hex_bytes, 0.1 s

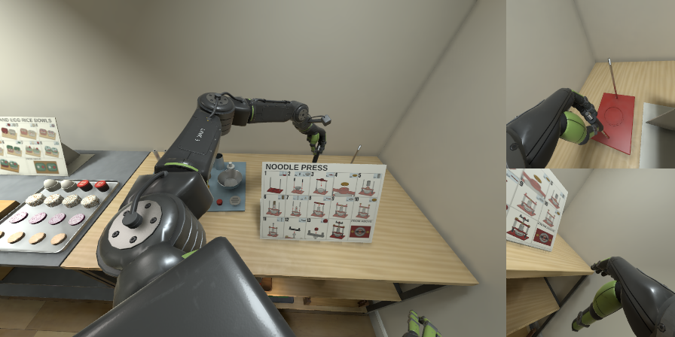R 354 571 27, 46 81 36, 64 -58 50, 96, tips 15 -12 123, 21 106 124, 4 106 125, -13 107 122, -28 104 102. L 272 435 579, 18 96 -21, -76 0 -65, 11, tips 15 -35 124, 24 -61 125, 5 -61 125, -11 -43 56, -22 -41 51. Base. Head 51 43. Camera 642, 0 68 74, 100 0 0

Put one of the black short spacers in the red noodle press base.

8008008008008008000008008008008008008008008008008008008008008008007D58058627FF87E801FFF800800800800800800800800800800800800800800800800800800800800
